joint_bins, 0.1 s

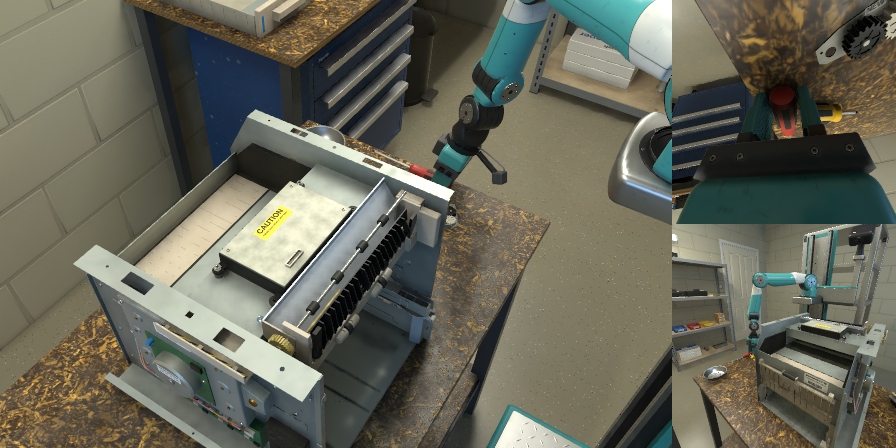R joints 32 84 92 -14 -3 146, 629 -279 20, 23 14 -96, -5 99 13, 34. Torso joints 904. Camera 278 664 941, 38 -57 -73, -83 -55 0

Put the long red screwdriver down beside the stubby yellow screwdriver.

128 124 131 128 128 128 92 128
